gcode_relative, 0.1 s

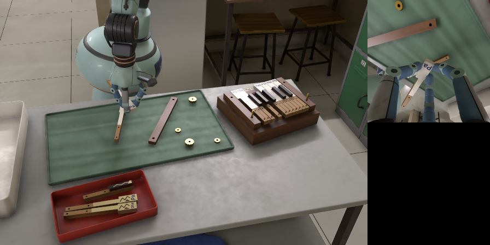R 0 -441 108, -2 3 -100, -84 -54 0, 22, tips 0 -24 147, 14 9 147, -13 9 147. Base. Camera 192 -1398 818, -2 78 -63, 100 4 1

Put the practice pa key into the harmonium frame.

G91 G1 X9.4 Y3.6 Z1.7 A0.2 B-0.2 C4.1 S7.1
